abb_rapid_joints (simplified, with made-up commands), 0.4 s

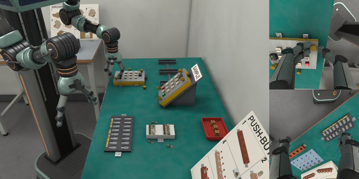R joints 14 -7 100 -7 -114 -91, 476 -204 202, 0 0 -100, 0 100 0, 126, tips 0 -75 146, 12 74 147, -12 74 147. L joints -33 3 117 3 -84 36, 236 249 57, 0 0 -100, -83 -56 0, 18, tips 0 18 145, 12 -17 147, -12 -17 146. Torso joints 889. Base. Camera 1031 -570 679, -53 66 -54, 79 61 -4
T_ROB_R: MoveAbsJ [13.8,-6.6,100.2,-7.0,-113.9,-91.3], v10, fine, tool0;
T_ROB_R: g_MoveTo 126.1;
T_ROB_R: Set_thumb [0.0,-74.9,145.6];
T_ROB_R: Set_index [11.5,73.7,146.7];
T_ROB_R: Set_middle [-11.5,73.7,146.7];
T_ROB_L: MoveAbsJ [-32.5,3.2,116.8,2.7,-84.0,35.5], v10, fine, tool0;
T_ROB_L: g_MoveTo 18.3;
T_ROB_L: Set_thumb [0.0,18.1,145.3];
T_ROB_L: Set_index [11.5,-17.2,146.6];
T_ROB_L: Set_middle [-11.5,-17.4,146.4];
Set_torso [889.4];
Set_base [0.0,0.0,0.0];

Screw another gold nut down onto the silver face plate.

T_ROB_L: MoveAbsJ [-32.2,3.1,116.7,2.6,-84.5,87.2], v10, fine, tool0;
T_ROB_L: g_MoveTo 18.0;
T_ROB_L: Set_thumb [0.0,17.8,145.3];
T_ROB_L: Set_index [11.5,-17.3,146.5];
T_ROB_L: Set_middle [-11.5,-17.5,146.3];
Set_base [0.2,0.0,0.0];
